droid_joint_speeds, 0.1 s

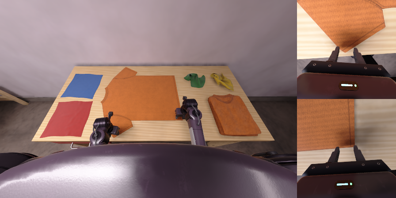R joints -9 -1 5 99 -7 -90 2, 403 -246 840, 0 0 -100, 0 -100 0, 45. L joints -31 -3 4 116 3 -84 -18, 287 245 840, 0 0 -100, -16 -99 0, 45. Torso joints 870. Base. Head 0 58. Camera 122 0 1567, 53 0 -85, 0 -100 0

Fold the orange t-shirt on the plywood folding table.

[0.00, 0.01, -0.01, -0.10, 0.01, 0.10, 0.01, 0.59, 0.02, -0.03, 0.05, -0.11, -0.02, 0.09, -0.04, 0.59, 0.000, 0.000, 0.000, 0.00, 0.00, 0.00]
